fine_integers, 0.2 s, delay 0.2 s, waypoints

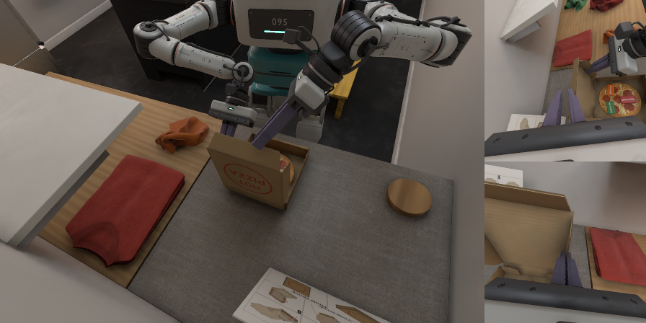R 572 -85 165, 82 -11 -57, -13 -99 0, 2. L 606 57 334, 39 -57 -72, -91 -10 -41, 16. Base. Camera 955 175 770, -53 -26 -81, -29 95 -11
57156,-8549,16523,27210,-1841,14317,223,60604,5740,33362,19484,-20176,11077,1614,0,0,0

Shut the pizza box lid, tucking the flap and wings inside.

57174,-8544,16538,27178,-1835,14367,9,66143,4660,29569,19340,-19254,10556,1614,-4,5,-1
